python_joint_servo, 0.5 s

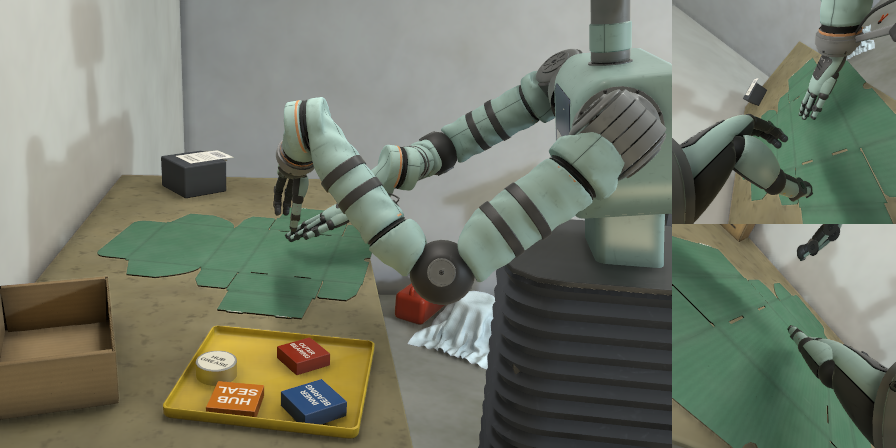R joints 60 22 -61 103 52 -114 114, 493 11 15, 7 0 -100, 100 0 7, 24, tips 47 87 62, 22 119 83, 3 129 86. L joints 49 22 -3 98 94 -123 11, 552 143 125, 9 2 -100, -44 90 -2, 60, tips 13 -3 105, 18 -75 106, 4 -75 105. Torso joints 221. Base. Camera 307 1300 537, 13 -93 -34, -99 -15 4
right.servo_j([1.040, 0.386, -1.065, 1.801, 0.914, -1.987, 1.993])
right.gripper.move(0.024)
right.move_thumb(0.047, 0.087, 0.062)
right.move_index(0.022, 0.119, 0.083)
right.move_middle(0.003, 0.129, 0.086)
left.servo_j([0.861, 0.377, -0.049, 1.703, 1.634, -2.146, 0.185])
left.gripper.move(0.060)
left.move_thumb(0.013, -0.003, 0.105)
left.move_index(0.018, -0.075, 0.106)
left.move_middle(0.004, -0.075, 0.105)
torso.move(0.221)
base.move(0.000, 0.000, 0.000)

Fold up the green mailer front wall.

right.servo_j([1.040, 0.387, -1.064, 1.802, 0.915, -1.988, 1.993])
right.move_index(0.022, 0.121, 0.081)
right.move_middle(0.003, 0.128, 0.087)
left.servo_j([0.826, 0.400, 0.006, 1.540, 1.746, -2.151, -0.209])
left.move_index(0.018, -0.076, 0.106)
left.move_middle(0.004, -0.076, 0.105)
